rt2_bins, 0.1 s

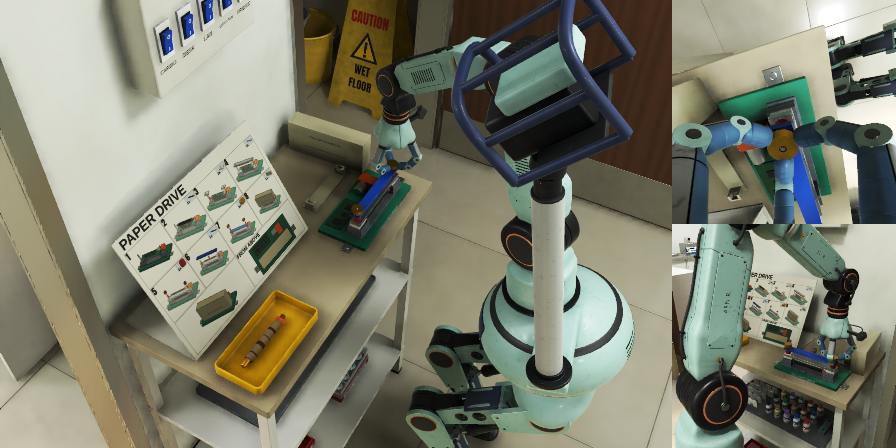R 326 -165 81, 0 0 -100, -56 83 0, 22, tips 0 -20 131, 16 9 132, -16 9 131. Base. Camera -7 1120 1272, 24 -65 -72, -94 -34 0

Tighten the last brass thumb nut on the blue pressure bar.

0 128 127 128 130 128 83 243 128 128 128 127 128 127 129 127 127 128 128 128
